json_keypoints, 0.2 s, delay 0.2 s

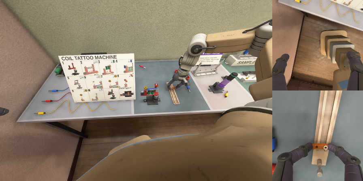R 353 -434 847, 0 0 -100, 25 97 0, 30, tips 0 -18 146, 0 29 146. L 283 297 1166, 0 0 -100, 0 -100 0, 126, tips 0 75 146, 0 -74 147. Base. Camera 89 -29 1356, 55 -23 -81, -38 -92 0
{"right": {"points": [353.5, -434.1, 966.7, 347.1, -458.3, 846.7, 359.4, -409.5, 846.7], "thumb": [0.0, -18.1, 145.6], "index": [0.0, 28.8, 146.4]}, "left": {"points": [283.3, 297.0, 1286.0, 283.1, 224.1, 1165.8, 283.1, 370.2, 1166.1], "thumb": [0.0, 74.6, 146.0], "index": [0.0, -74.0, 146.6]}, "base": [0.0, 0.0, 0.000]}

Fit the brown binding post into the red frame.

{"right": {"points": [353.4, -433.7, 1028.4, 348.8, -450.7, 908.4, 357.5, -416.3, 908.4], "thumb": [0.0, -6.1, 141.3], "index": [0.0, 8.0, 140.5]}, "left": {"points": [283.2, 297.0, 1286.0, 282.9, 224.1, 1165.9, 283.0, 370.2, 1166.1]}, "base": [0.0, 0.1, 0.000]}
